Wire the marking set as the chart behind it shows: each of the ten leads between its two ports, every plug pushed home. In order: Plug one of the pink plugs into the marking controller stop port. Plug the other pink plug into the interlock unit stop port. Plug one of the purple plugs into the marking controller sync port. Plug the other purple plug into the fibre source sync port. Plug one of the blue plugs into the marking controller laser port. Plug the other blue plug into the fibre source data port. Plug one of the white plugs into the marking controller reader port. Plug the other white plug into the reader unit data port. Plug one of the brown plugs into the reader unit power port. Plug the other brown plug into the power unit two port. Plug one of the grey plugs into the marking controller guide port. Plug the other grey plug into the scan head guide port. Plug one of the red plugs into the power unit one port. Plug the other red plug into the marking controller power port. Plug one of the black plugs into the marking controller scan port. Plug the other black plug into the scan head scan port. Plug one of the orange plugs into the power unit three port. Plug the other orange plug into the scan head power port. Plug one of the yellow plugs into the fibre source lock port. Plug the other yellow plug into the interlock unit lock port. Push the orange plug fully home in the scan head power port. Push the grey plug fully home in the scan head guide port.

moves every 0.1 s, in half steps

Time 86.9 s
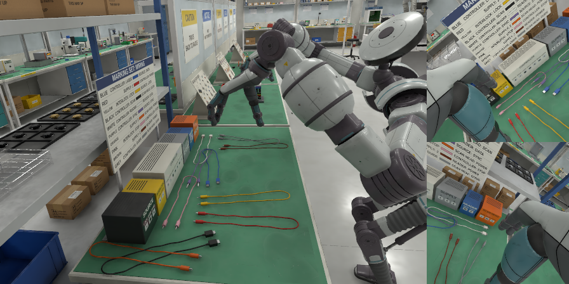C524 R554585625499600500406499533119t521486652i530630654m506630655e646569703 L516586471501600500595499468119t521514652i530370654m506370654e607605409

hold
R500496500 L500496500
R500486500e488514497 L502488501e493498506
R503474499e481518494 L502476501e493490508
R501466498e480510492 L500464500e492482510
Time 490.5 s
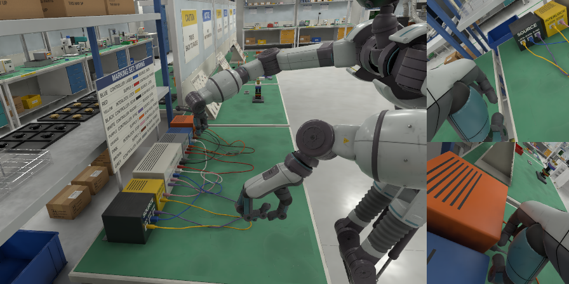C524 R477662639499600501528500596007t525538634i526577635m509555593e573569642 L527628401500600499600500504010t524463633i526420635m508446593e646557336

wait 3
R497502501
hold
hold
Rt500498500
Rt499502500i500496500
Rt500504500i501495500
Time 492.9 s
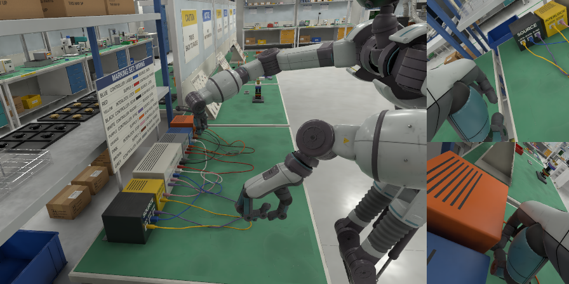C524 R477662639499600501528500596000t524550633i528570635m509555587e573569642 L527628401500600499600500504010t524463633i526420635m508446593e646557336

Rt502513492i502488494m500500496
Rt502515492i502485492m500500496
R497500501t503518490i503483490m500500496
R495502502t504520488i503480488m500500496
R490504504t504523485i502478485m500500497
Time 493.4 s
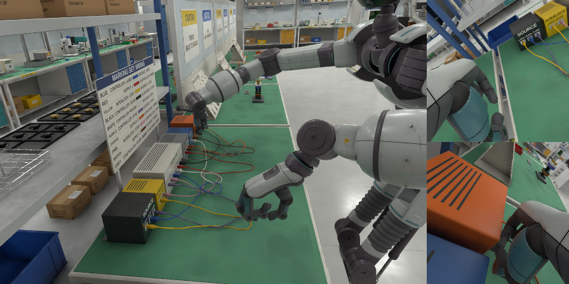C524 R477662639499600501528500596000t522551633i527569635m509555581e573570642 L527628401500600499600500504010t524463633i526420635m508446593e646557336

R490504503t506524484i505477484m500501497
R486504503
R483504504i505476484
R481504505e487496488
R480504503
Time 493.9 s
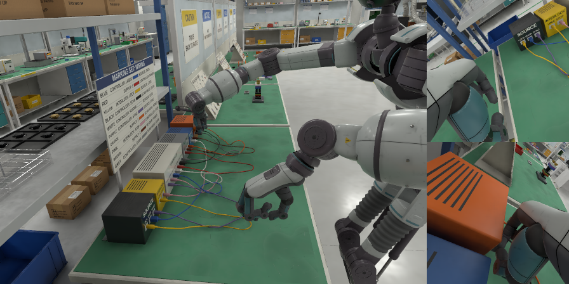C524 R477662639499600501528500596000t521551633i527569636m509556578e573570641 L527628401500600499600500503010t524463633i526420635m508446593e646557336

R479504504
hold
hold
R477506504
R474506505
hold
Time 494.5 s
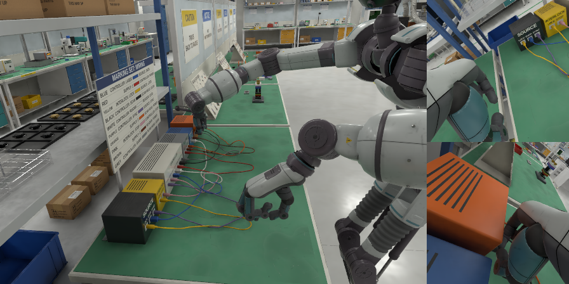C524 R476662639499600501529499596000t520551633i527570636m509556578e572569640 L528628401500600499600500504010t524463633i526420635m508446593e646557336

hold
hold
R488506502
R500504500
R501504498
hold
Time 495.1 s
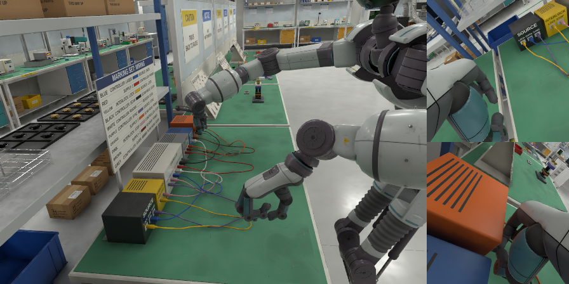C524 R477662639499600501529500596000t521551633i527569636m509556578e573569642 L527628401500600499600500504010t524463633i526420635m508446593e646557336

hold
R500500500500500500500
hold
hold
hold
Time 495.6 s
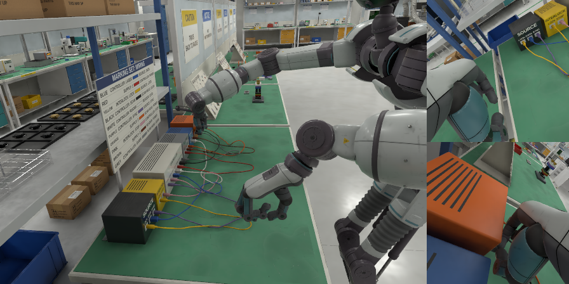C524 R477662639499600501529499596000t522551633i528569636m509556578e573569642 L527629401500600499600500504010t524463633i526420635m508446593e646557336

hold
R498502499t506519487i504481487m500499502
R498504499498498499500t504503496i501495495m500499508
Rt503488501i499508499m500499509
R498504499t503486500i499511500m500500507
Rt502485501i498513501m500500507
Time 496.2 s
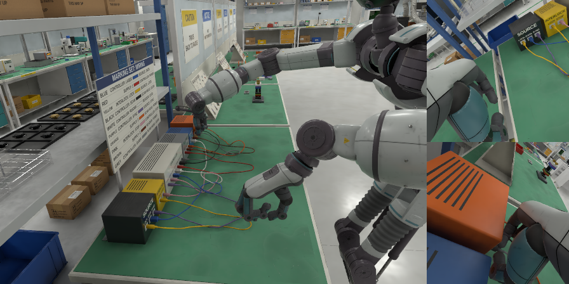C524 R477662639499600500528500596004t524540633i527574634m509555588e573569642 L527628401500600499600500504010t524463633i526420635m508446593e646557336

Rt500493500i498512502m500500506
Rt500498500
Rt500501500i499506501
hold
R501502503i500503501
R503496503i500502502
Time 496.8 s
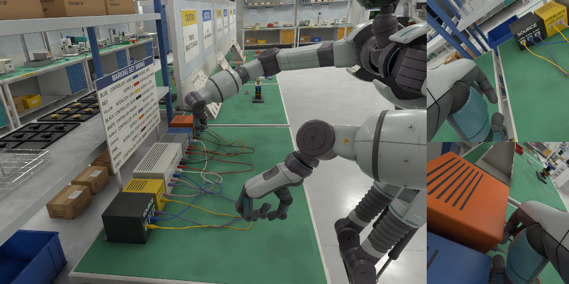C524 R477662639499600501528500596012t524536633i526583635m509555593e573569641 L527629401500600499600500504010t524463633i526420635m508446593e646557336

R506486502i500501502
R517470500i500499501
R532454496i500496499
R562452491500498500500e545468548
R589458488500496500500i500497499e563468562
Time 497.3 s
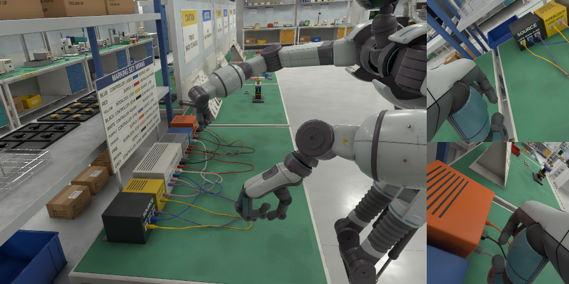C524 R484654638499600501528500596011t524536633i526581635m509554593e579565649 L526628401500600499600500504010t524463633i526420635m508446593e646557336

R608464494499482497500e589468575
R618466502499462497500e609468583
R614462511499446497500e628464584
R610466516499434497500e641470578
R603460518498430499500e653470570
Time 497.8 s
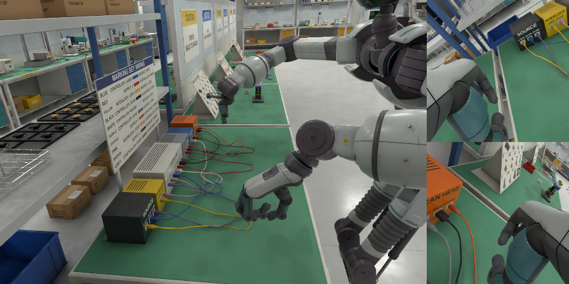C524 R509646639499600501498499600010t524537633i526580635m509554593e608556669 L527629401500600499600500504010t524463633i526420635m508446593e646557336

R603462518498428499500e667474563
R601462517498428499500
R600462519498428499500
R600460519498428499500
R598462518498428499500
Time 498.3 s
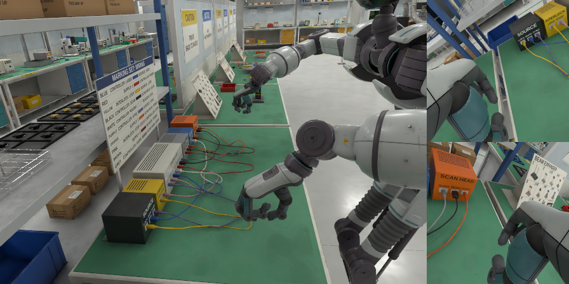C524 R538635643500600500433499575010t524537633i526580635m509554593e653552681 L527628401500600499600500503010t524463633i526420635m508446593e646557336

R594462518498430499500
R588464518498434499500
R568472514497448501500
R546482510497466501500e584504480
R521492506496482499500e541510489
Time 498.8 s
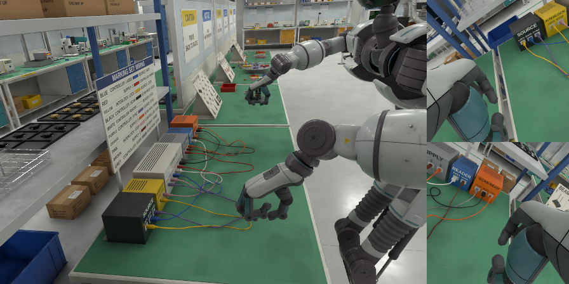C524 R558627646499600501406499533010t524537633i526580635m509554593e690552677 L527628401500600499600500504010t524463633i526420635m508446593e646557336

Re517508496
R499502502
R500502500500500500500
hold
hold
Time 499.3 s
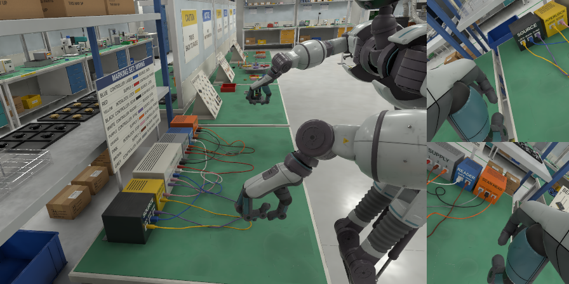C524 R559627647500600500405500530010t524537633i526580635m509554593e692553676 L527628401500600499600500503010t524463633i526420635m508446593e646557336

R500500500
hold
hold
hold
hold
